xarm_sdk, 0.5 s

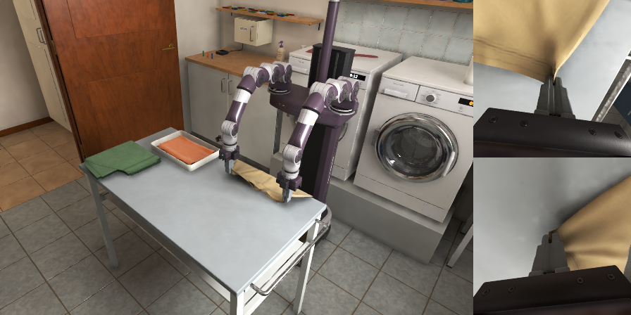R 574 -101 846, 1 0 -100, -100 1 -1, 3. L 569 228 848, 0 0 -100, 0 100 0, 3. Base. Camera 1529 749 1727, -65 -54 -54, -65 76 2
right.set_servo_cartesian([573.8, -101.4, 846.3, -179.6, 0.0, -90.6])
right.set_gripper_position(30)
left.set_servo_cartesian([569.3, 227.7, 847.8, 179.8, -0.2, 179.8])
left.set_gripper_position(31)
base.move(0.0, 0.0, 0.0)

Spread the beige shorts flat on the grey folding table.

right.set_servo_cartesian([577.7, -101.2, 844.7, -179.6, 0.1, -90.6])
right.set_gripper_position(0)
left.set_servo_cartesian([572.7, 227.8, 846.2, 179.8, -0.4, 179.8])
left.set_gripper_position(49)
base.move(85.0, -1.1, -0.2)
